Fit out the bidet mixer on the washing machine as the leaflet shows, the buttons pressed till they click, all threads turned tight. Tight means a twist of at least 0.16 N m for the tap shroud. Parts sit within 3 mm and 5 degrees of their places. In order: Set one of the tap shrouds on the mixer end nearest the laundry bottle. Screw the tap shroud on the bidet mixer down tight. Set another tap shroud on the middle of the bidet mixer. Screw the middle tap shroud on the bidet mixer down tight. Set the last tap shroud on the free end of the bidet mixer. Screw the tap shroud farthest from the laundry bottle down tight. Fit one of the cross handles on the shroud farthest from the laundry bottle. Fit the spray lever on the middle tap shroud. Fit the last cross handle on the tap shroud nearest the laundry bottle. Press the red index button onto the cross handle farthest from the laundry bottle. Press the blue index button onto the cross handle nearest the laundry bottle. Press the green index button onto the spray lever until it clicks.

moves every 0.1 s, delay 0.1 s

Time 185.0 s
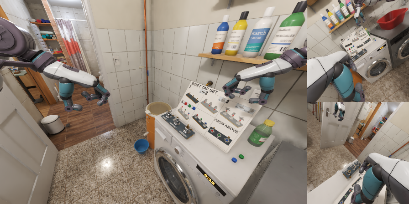C532 R593555341500600500421500561027t524525633i525591635m508555593e673541241 L443555329499600500411499454028t524476633i525408635m509446593e344558257 E492531

B497491509
B497492508
B497494506
B498496505
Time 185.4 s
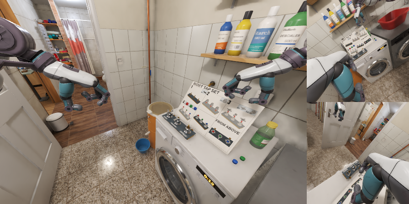C532 R593555341500600500421500561027t524525633i525591635m508555593e673541241 L443555329499600500411499454028t524476633i525408635m509446593e345558257 E492531

hold
hold
hold
E496501
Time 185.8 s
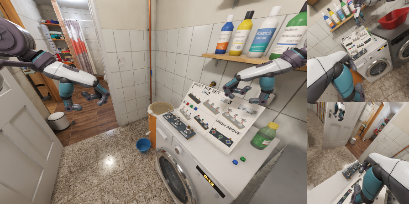C532 R593555341500600500421500561027t524525633i525591635m508555593e673541241 L443555329499600500411499454028t524476633i525408635m509446593e345558257 E492531

E476504
E446510
E417516
E402519
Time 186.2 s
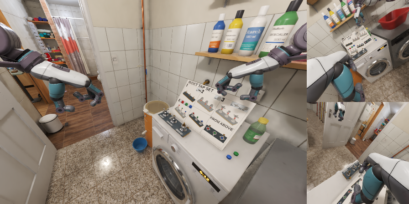C533 R583554348500600500416500554027t524525633i525591635m508555593e672541256 L434555323499600500416499446028t524476633i525408635m509446593e343557244 E488532

E410517
E437512
hold
hold
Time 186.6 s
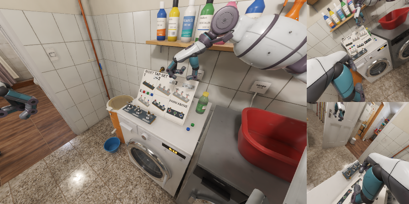C537 R532553370500600500402500519027t524525633i525591635m508555593e649539317 L404553292499600500441499419028t524476633i525408635m509446593e348556185 E466536

hold
hold
hold
hold
R504493498500504500500t501499500i500501500
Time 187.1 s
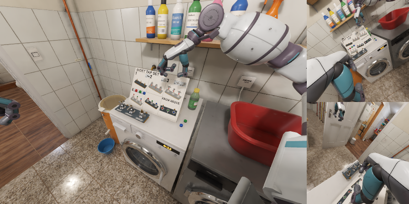C537 R526553371500600500401500515027t524525633i525591635m508555593e645539324 L401553288499600500445499416028t524476633i525408635m509446593e350555178 E463537

R509488495500508500500t500498502i499502502
R513491495500509500500
R517499497500507500500
R522510500500505500500
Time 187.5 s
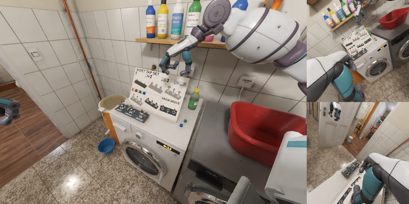C537 R529549370500600500403500524030t524524634i524593636m508555593e648538321 L401553288499600500445499416028t524476633i525408635m509446593e350555178 E463537

R528519502500503500500
R538528504500503500500
R545535504500503500500
R550539504500503500500e526498452
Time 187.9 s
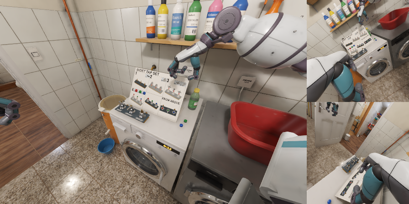C537 R541557370500600500404500529030t524523635i524593637m508555593e656537308 L401553288500600500445500416028t524476633i525408635m509446593e350555177 E463537

R550540504501503500500
R550540505502503500500
R550540505502504499500
R550539504503504499500
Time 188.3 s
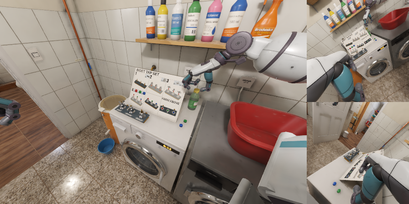C537 R562574373500600501406500533030t524523635i524593637m508555593e666536288 L401554288499600500445500416028t524476633i525408635m509446593e350556177 E463537

R550540504504503498500e512500461
R551540506505503498500e508504468
R550539509505503498500
R546535519506500497500
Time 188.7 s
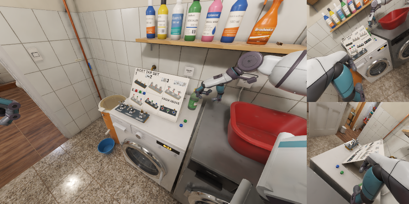C537 R584591375502600507408499538030t524523635i524593637m508555593e671535272 L401553288499600500445500416028t524476633i525408635m509446593e350555178 E463537

R542531531506498497500
R537527542505495497500e496511520
R533523549505494498500e493515531
R525520552505496498500e491511535
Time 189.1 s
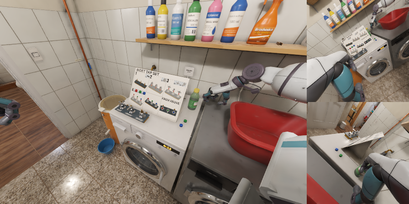C537 R603605387505599514407499536030t524523635i524593637m508555593e671538272 L401553288499600500445500416028t524476633i525408635m509446593e350555178 E463537

R516518551505500498500e489507537
R499516550504507497500e487503538
R483511552504514497500
R469510552503518498500
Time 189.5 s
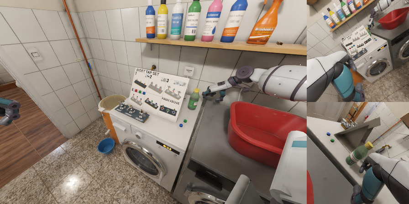C537 R611613409507598520407499536030t524523635i524593637m508555593e666542287 L401553288499600500445499416028t524476633i525408635m509446593e350555177 E463537

R461509551502516499500
R452509544502502499500
R446508534502485500500
R445506523502472500500
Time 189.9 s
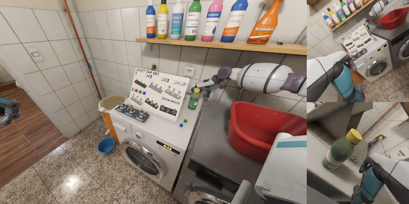C537 R596617430512597520414500551030t524523635i524593637m508555593e657541307 L401553288499600500445499416028t524476633i525408635m509446593e350555178 E463537

R448505514501464500500
R457504509501466500500
R466505507500474501500
R480508504500484501500
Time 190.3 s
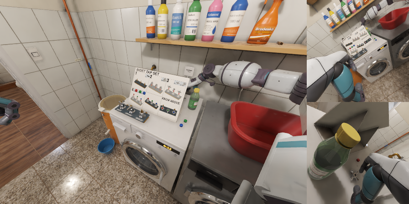C537 R575620437502597524400500507030t524523635i524593637m508555593e643545326 L401553288499600500445499416028t524476633i525408635m509446593e350555178 E463537

R491512502500492500500
R498510500
hold
hold
